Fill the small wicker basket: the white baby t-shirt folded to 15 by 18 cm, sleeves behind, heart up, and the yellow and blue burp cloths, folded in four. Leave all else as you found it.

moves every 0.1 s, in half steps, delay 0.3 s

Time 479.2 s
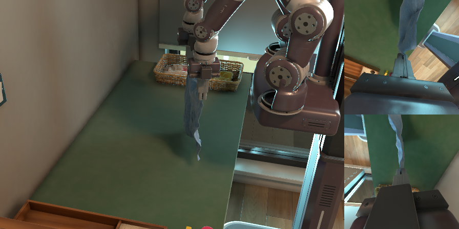C532 R518675613500600500401500489002e563564611 L525675550500600500599500512002e564565527

R468526496e463526500 L469528495e456514513
R466522495e466526500 L466522495
R464518496e468526499 L465518494
R462516495e470526500 L463516493
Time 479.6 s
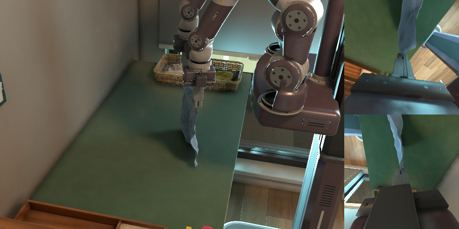C532 R514682613500600500401500489002e556569611 L521682549501600500599500512002e555567531

R460514493e471526499 L462516495
R460514493e471528499 L461516496
R462516495e471530496 L461516496
R462518495e471530499 L462516495
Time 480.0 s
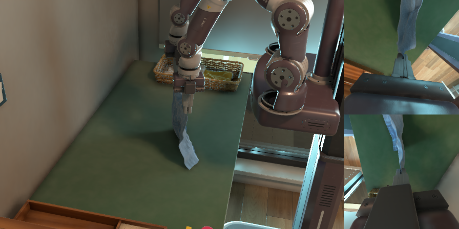C532 R506687612500600500401501489002e549575611 L513687548501600500599500512002e547571533

R464518496e472530497 L462518495
R464516496e474530498 L464518496
R461516496e471534499 L464518496
R464518496e473534500 L462518495
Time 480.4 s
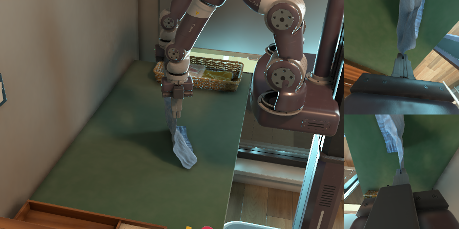C532 R497691611500600500401501489002e543581610 L504691547501600500599499512002e540575533

R464518496e474534498 L462518495
R464518496 L464518496
R464520496 L465520494
R466522495 L466522495
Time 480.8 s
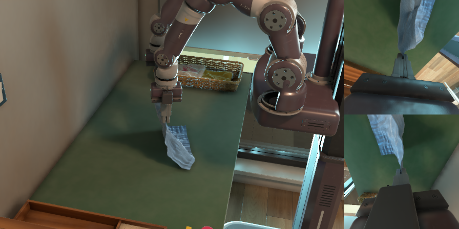C532 R488695610500600500401501489002e537587610 L495695546500600500599500512002e533580533

R466524495 L468524496
R468528496 L468526496
R471530496 L471528496
R471530496499500504500 L472530497
